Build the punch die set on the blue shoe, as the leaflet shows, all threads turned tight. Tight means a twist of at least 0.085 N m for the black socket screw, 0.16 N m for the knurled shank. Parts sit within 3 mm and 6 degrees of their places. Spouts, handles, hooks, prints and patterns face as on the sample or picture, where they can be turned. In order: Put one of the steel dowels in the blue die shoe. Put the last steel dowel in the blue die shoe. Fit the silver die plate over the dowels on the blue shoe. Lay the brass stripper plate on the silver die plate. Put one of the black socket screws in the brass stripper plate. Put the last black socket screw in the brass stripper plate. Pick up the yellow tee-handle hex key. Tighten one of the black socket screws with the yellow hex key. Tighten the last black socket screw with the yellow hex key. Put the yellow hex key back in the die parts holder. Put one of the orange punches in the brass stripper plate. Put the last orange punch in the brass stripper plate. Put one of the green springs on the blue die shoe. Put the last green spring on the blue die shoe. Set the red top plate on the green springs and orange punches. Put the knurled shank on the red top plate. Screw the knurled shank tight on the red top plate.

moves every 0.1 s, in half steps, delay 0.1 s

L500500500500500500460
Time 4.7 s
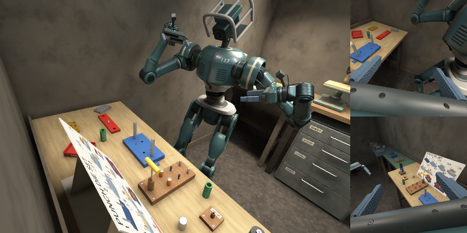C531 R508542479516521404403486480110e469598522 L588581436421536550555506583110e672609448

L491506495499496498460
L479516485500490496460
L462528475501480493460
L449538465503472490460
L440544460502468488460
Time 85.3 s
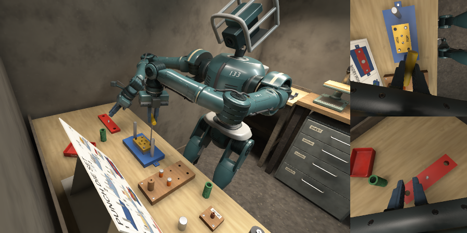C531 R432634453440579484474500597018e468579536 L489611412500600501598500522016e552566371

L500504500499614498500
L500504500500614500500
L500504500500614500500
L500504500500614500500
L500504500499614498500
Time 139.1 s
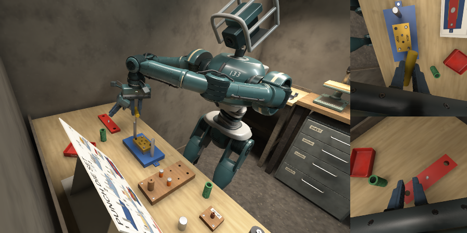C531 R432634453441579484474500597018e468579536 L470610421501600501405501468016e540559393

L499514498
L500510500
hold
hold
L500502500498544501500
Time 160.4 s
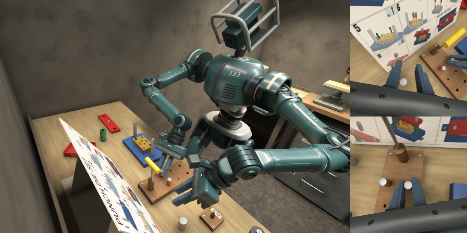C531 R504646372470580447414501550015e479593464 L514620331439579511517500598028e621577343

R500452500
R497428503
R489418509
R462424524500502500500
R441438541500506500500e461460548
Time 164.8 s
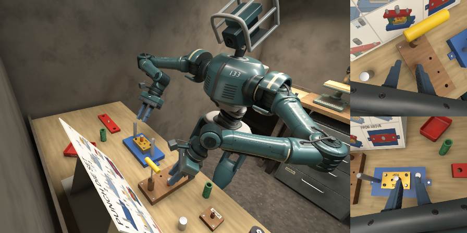C531 R475623432465580451419501558025e465578529 L511633359458591502504500600031e608578342

R439506583501486502500 L498536522500496494500
R424506572498486501500 L499522509
R415508563498486501500
R413518553501486502500
R424532542501488502500
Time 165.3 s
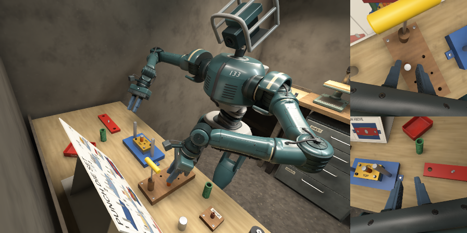C531 R457625453471579446412501547025e480572558 L510640365463593500501500600031e603581343

R450544527 L499502498
R479542511
R494526502
hold
R500502500
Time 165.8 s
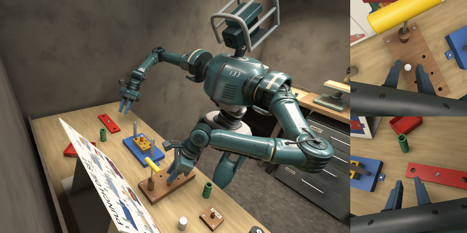C531 R446634459474579444410500543025e483573560 L510640365463593500501500600031e603581343

hold
R502500499 L500502500
L500512500
L500526500
L500532500
L500528500501498502500
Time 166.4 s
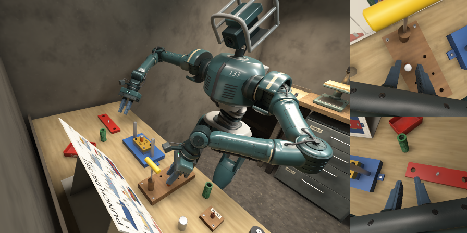C531 R446634459474579444410500543025e482573560 L510644365463593500501500600031e603583344

L500516500
L500506500500500500500
hold
L500500500500500500469
hold
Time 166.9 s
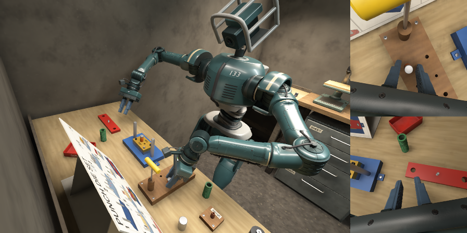C531 R446634459474579444410500543025e482573560 L510647365463593500500500600031e603584344

hold
hold
hold
hold
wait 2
L500480500
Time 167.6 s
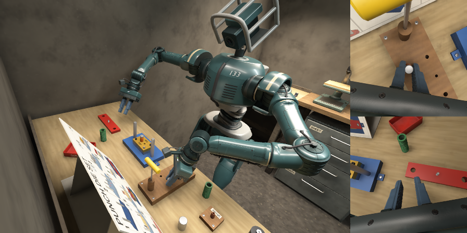C531 R446634459474579444410500543025e482573560 L510647365462593500500500600015e603584344

L498458501
L495436504500502500500e494466496
L487428512500508500500
L465436525500518500500
L443456541500528500500
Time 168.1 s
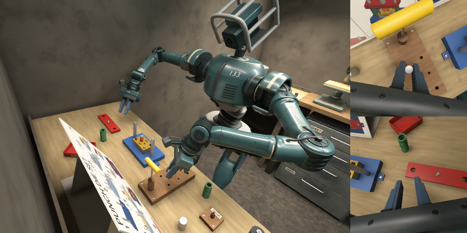C531 R446634459474579444410500543025e482573560 L509635366462593501502500600015e602578343

L432472550500534500500
L429480553500536500500
L435482557500534500500
L443484562500534500500
L454484566501536502500
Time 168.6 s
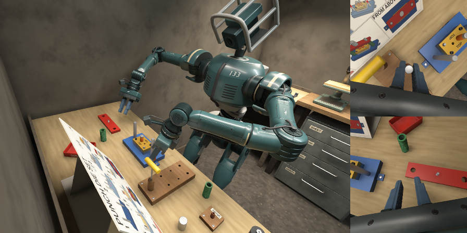C531 R446634459474579444410500543025e482573560 L492627379465593512531499595015e583576348

L462484572501536502500
L472484579500536500500
L479486582498536501500
L485494586500536500500
L489506584500534500500
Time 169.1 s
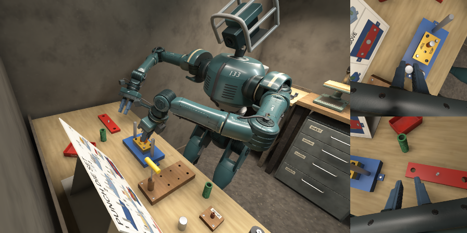C531 R446634459474579444410500543025e482573560 L483622399470593523561499579015e569575356

L491536568500526500500
L492562549501520502500
L497562525
L499544509500504500500
L501524502
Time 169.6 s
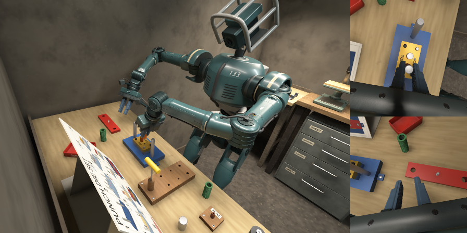C531 R446634459474579444410500543025e482573560 L481632415476592530577500564015e561581363

hold
hold
hold
hold
L500504500
L498510501500498500500
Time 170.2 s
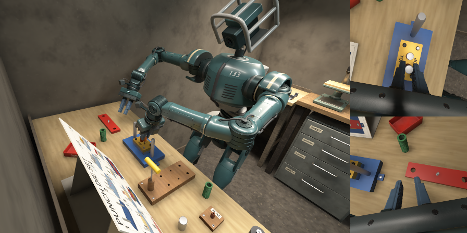C531 R446634459474579444410500543025e482573560 L481635415476593529577500564015e561582363

L498514501
L500514500
L500518500
L500518500
L500512500
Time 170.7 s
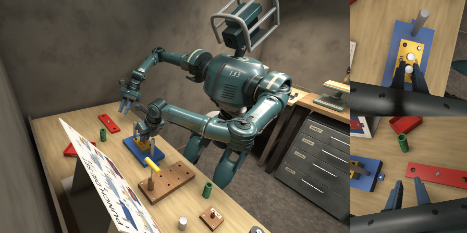C531 R446634459474579444410500543025e482573560 L481639415476593529577500564015e561584364

hold
hold
L502502499500500500510
hold
L500502500
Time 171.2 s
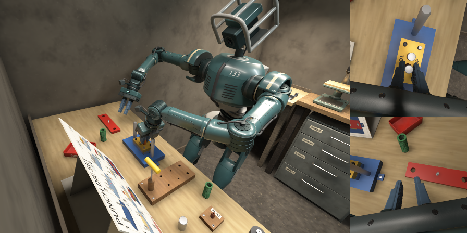C531 R446634459474579444410500543025e482573560 L481640415476592529577500564021e561585364

hold
hold
hold
L500478500
L500454500
L502432499
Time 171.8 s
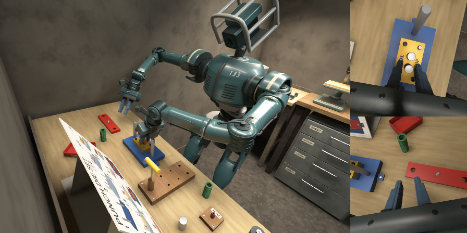C531 R446634459474579444410500543025e482573560 L481639416476592529577500564025e561584363

L509424494500498500523
L528426478503492501500
L549438461504484505500e559466450
L567468447505480507500
L576498439505478507500
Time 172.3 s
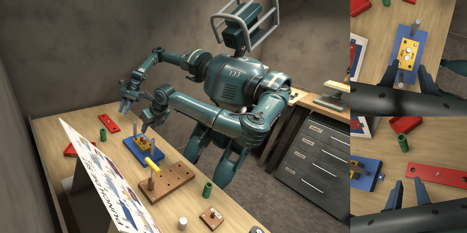C531 R446634459474579444410500543025e482573560 L486621411472592529573500569045e567575357

L579516435505476507500
L579520433505476507500
L579522435505476507500
L579520435505476507500
L579520435503476507500
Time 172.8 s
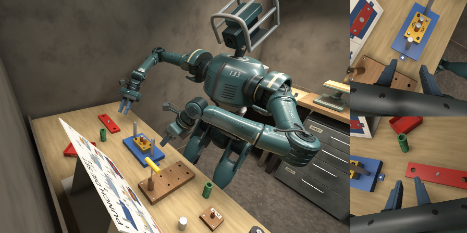C531 R446634459474579444410500543025e483573560 L507623393460588525556501583048e596578344

L579520433502476506500
L577520434505476507500
L577520434505476507500
L579520435505476507500
L579518435505478507500
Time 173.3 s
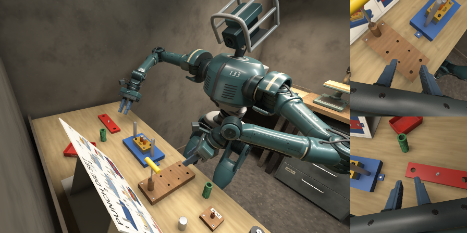C531 R446634459474579444410500543025e483573560 L528628376449584518535501594048e629579344

L569518442502480506500
L556518451502482506500
L537524468502488504500
L519530484
L508522493
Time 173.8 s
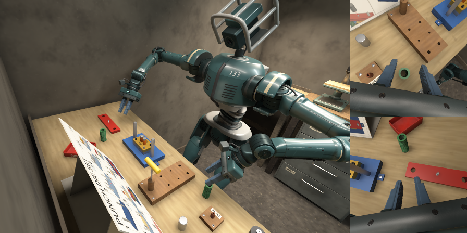C531 R446634459474579444410500543025e482573560 L545634362442581511519500598048e651575352

hold
L500500500
hold
L498502501
L500512500502498499500
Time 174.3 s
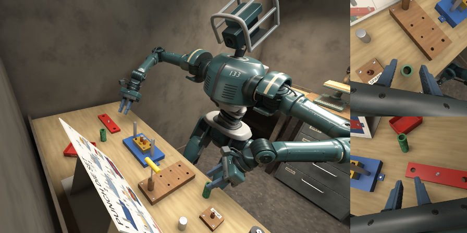C531 R446634459474579444410500543025e482573560 L546636361442581511519500598048e651575352

L500524500
L500530500
L500532500
L501530502500498500500
L501526502
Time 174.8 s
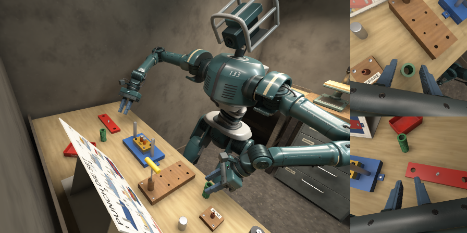C531 R446634459474579444410500543025e482573560 L545643361442581511518499598048e650577352

hold
L500504500
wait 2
L500500500500500500460
L500500500500500500460
L500500500500500500460
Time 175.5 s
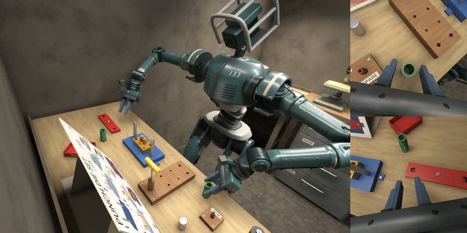C531 R446634459474579444410500543025e482573560 L546646361442581511517499599039e649578351

L500500500500500500466
hold
hold
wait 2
L498480501
L493456505
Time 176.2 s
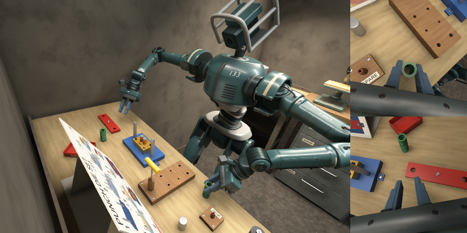C531 R446634459474579444410500543025e482573560 L546646361442581511517499599027e649578351

L475438519500498500500e484490492
L455436533500496500500e462496481
L436446545500494500500e437506472
L427458554500494500500
L421462556500494500500
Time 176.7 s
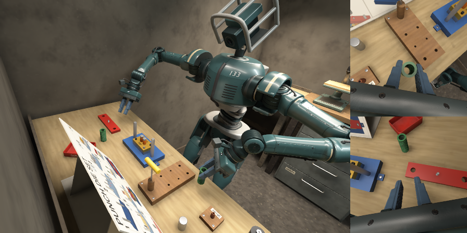C531 R446634459474579444410500543025e482573560 L537632367442581509514499599027e642577348

L420464558501494502500
L420464558501494502500
L422466558500494500500e388500490
L421464556500494500500
L421464556500492500500
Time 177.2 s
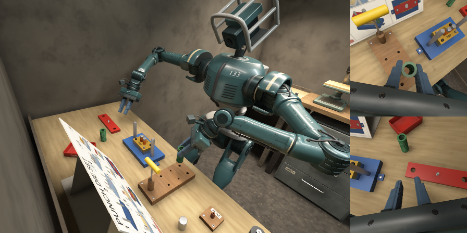C531 R446634459474579444410500543025e482573560 L516622383442581506509499600027e614580342

L422464558501492502500
L422464558501494502500
L431468552500496500500
L440476544500496500500
L460496529499496503500
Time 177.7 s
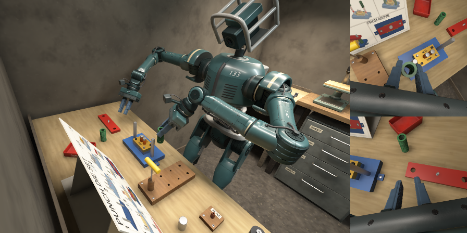C531 R446634459474579444410500543025e482573560 L494613399442581502502499600027e581577349

L478514515e477502512
L491516506
hold
hold
hold
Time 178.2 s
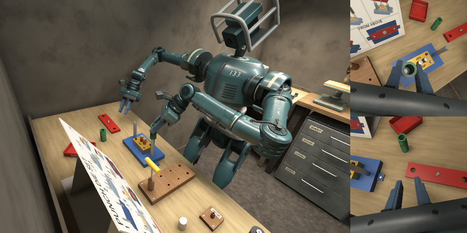C531 R446634459474579444410500543025e482572560 L489614402441581501501499600027e577578351

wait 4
L502506499
L502512499
L500516500501498497500
L498518501
L500532500500500500500
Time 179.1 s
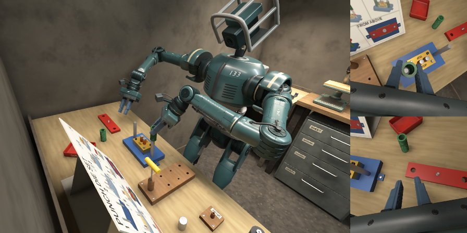C531 R446634459474579444410500543025e482572560 L490617402442581501500499600027e578579351

L500548500
L500558500
L500562500
L500564500
L500560500
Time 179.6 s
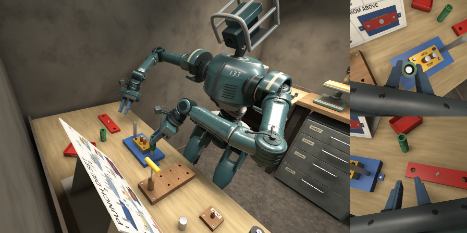C531 R446634459474579444410500543025e482572560 L489631403441581501500499600027e578586352

L500548500e503518503
L500534500
L502518499
L502506499
hold
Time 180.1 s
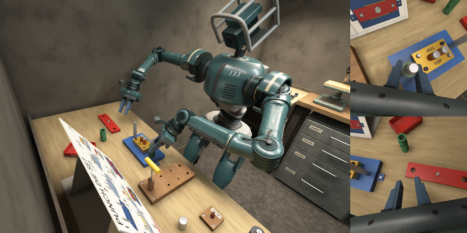C531 R446634459474579444410500543025e482573560 L489640403441581501500499600027e579591353

hold
L500502500499500498510
L500502500499500498509
L500502500
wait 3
R490498480500506500523 L500480500
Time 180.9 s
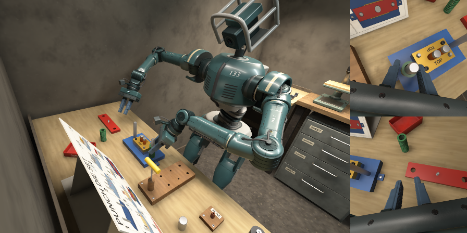C531 R446634459474579444410500543025e482573560 L490641403442581501500499600036e579591353

R479498459502514499500 L500458500
R466498434501522497500e449516434 L500442500
R457498420501530497500e443518413 L506442500
R453496411502534499500e442518396 L526462496500502500500
R455498410504534498500e449516391 L549486493501506502500
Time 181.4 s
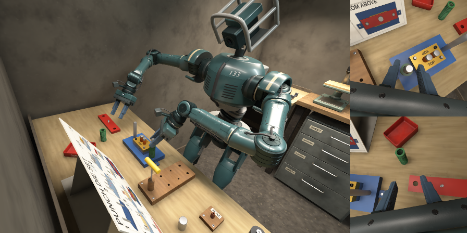C531 R440633447467580450417500556048e473576547 L490630402442581501500499600036e579586352

R458496418502530499500 L568504487501508502500
R466498432502526499500 L582512478501510502500
R478512457502518499500 L578516457501512502500
R488522477500508500500 L566520439501512502500e610490479
R495520493 L549518424499512503500e601480487
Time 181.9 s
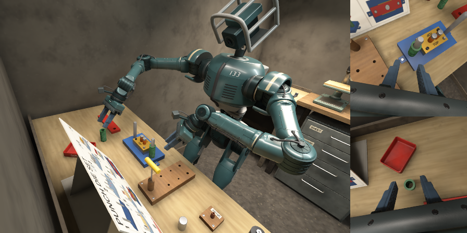C531 R430634428456581461434500575048e464580523 L508630396440580506508499600036e598586345

L534514424499512503500
L521510435501508502500
L512508454500504500500
L505506476
R500500500
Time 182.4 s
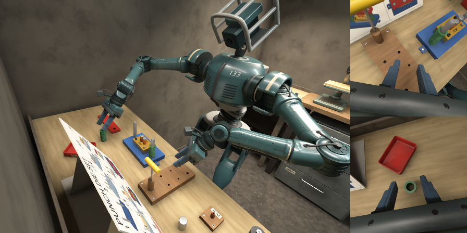C531 R429637427456581462434500575048e464581522 L516634379440579511517500599036e618582343

L499500498500500500500
hold
hold
R499512498500502500500
R499524498
R500532500500502500500
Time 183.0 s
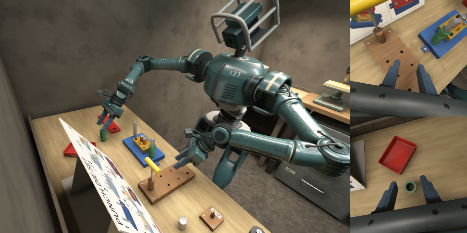C531 R429637427455581462435500576048e464581522 L516634378440579511517500599036e619582343

R501532502500502500500
R501530502
R500526500
R500516500
hold
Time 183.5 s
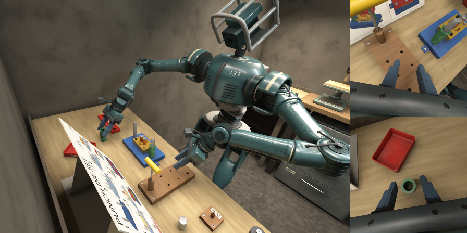C531 R429646427455581462435500576048e464585520 L516634378440579511517500599036e619582343

R500500500
hold
R500500500500502500460
R500500500500502500460
R502500499500500500460
R500500500500500500463
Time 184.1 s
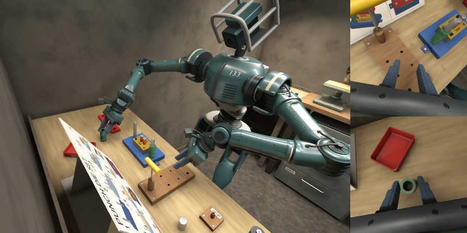C531 R429646427455581463436500577033e464585520 L516634378440579511517500599036e619582343

R500500500
hold
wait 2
R502480499
R506458500500498500500
R520434501500496500500
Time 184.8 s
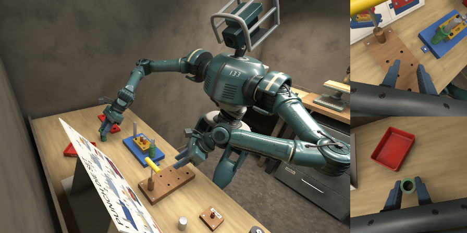C531 R430645427455581463436500577027e464584520 L516634378440579511517500599036e619582343

R538424502500494500500
R557424503500492500500e499466518
R571432504500490500500
R577436503500490500500
R579438502500490500500
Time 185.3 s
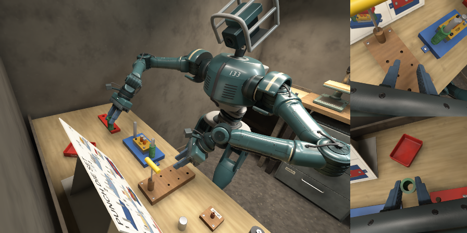C531 R441626427457581460432500573027e464577525 L516634378440579511517500599036e619582343

R579438502502488499500
R579442502502488499500
R578458501500490500500
R570482502500490500500
R544508502
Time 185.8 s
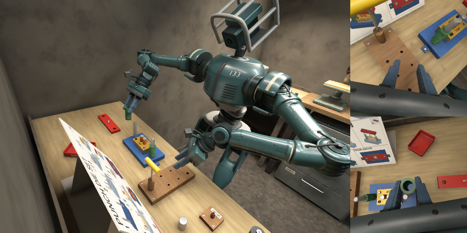C531 R462611428461581456425499566027e464572525 L516634378440579511517500599036e619582343

R517528500
R504524498
hold
hold
hold
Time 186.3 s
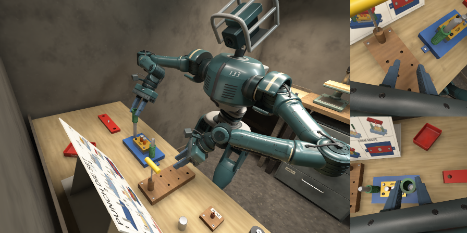C531 R468615428462581455423499564027e463574524 L516634378440579511517500599036e619582343

R500506500e500496500
R500512500e500496500
R500514500
R500518500499502498500
R500532500
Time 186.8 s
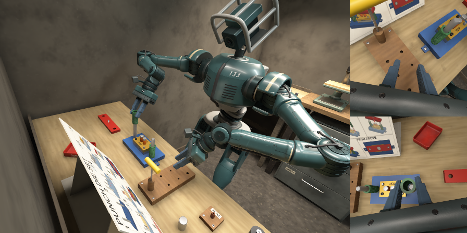C531 R468617428462581455423499564027e463574524 L516634378440579511517500599036e619582343

R500548500
R500558500
R500562500
R500564500
R500562500
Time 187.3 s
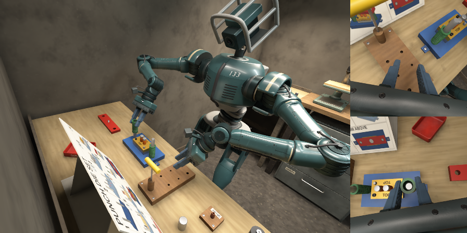C531 R468631428463581455423500564027e464580524 L516634378440579511517500599036e619582343

R500550500
R500536500
R500518500
hold
hold
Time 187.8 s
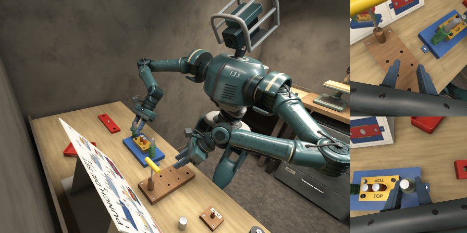C531 R468640428462581455423500564027e465585524 L516634378440579510517500599036e619582343

R501506502500500500510
R501506502500500500509
R500502500
hold
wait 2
R500476500e497482499
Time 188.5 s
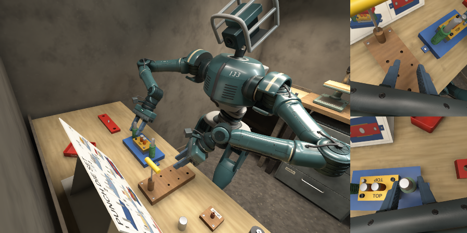C531 R468641428462581455423500564036e465585524 L516634378440579511517500599036e619582343

R500452500
R501434502500498500500
R501430508502494499534
R495444530502484499500
R492468555502472499500
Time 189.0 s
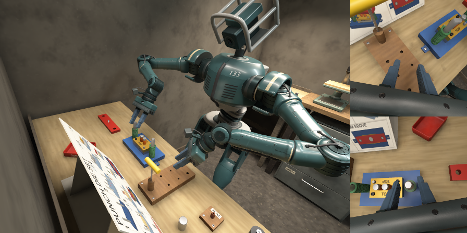C531 R468629429463581454422500563036e464579525 L516634378440579511517500599036e619582343

R491496568504464500500
R490514571504462500500
R490522571504462500500 L500500500
R487520570504462500500
R483520565504462500500
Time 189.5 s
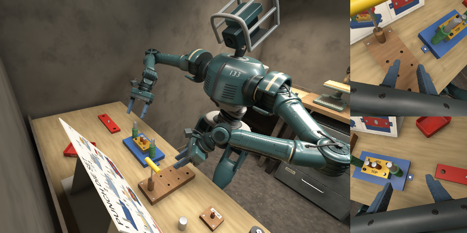C531 R466627446479583448407499536070e474574549 L516634378440579511517500599036e619582343

R478522558504460500500
R473522550504460500500
R468522543504462500500
R462520535504462500500
R457520526504460500500
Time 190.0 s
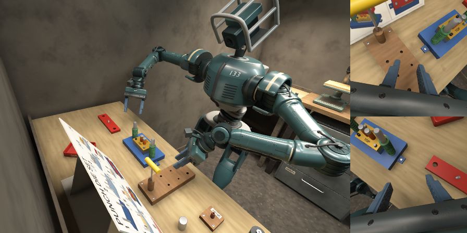C531 R459633461497585447400498502070e483572561 L516634378440579511517500599036e619582343

R450520516504460500500
R445520509504460500500
R438520502505460502500
R432520498505462502500e455510436
R431520494505462502500
